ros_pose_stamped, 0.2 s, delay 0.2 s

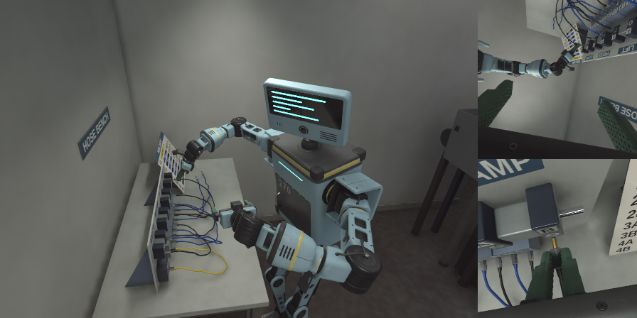R 464 -548 195, 48 -13 -87, -30 -96 -2, 12. L 436 106 451, -15 -93 -33, 99 -15 0, 110. Base. Camera 761 833 1085, -38 -78 -49, -90 44 1
right_pose: {position: {x: 0.4637, y: -0.5484, z: 0.1946}, orientation: {x: 0.955, y: -0.147, z: 0.257, w: 0.029}}
right_gripper: {position: 0.0118}
left_pose: {position: {x: 0.4363, y: 0.1060, z: 0.4511}, orientation: {x: 0.619, y: 0.529, z: -0.440, w: 0.378}}
left_gripper: {position: 0.1096}
base: {forward: 0.0000, left: 0.0000, turn_left: 0.000}

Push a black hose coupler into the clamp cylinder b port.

right_pose: {position: {x: 0.4807, y: -0.5538, z: 0.1958}, orientation: {x: 0.954, y: -0.146, z: 0.260, w: 0.028}}
right_gripper: {position: 0.0000}
left_pose: {position: {x: 0.4365, y: 0.1062, z: 0.4510}, orientation: {x: 0.620, y: 0.530, z: -0.439, w: 0.377}}
base: {forward: -0.0002, left: 0.0001, turn_left: 0.000}
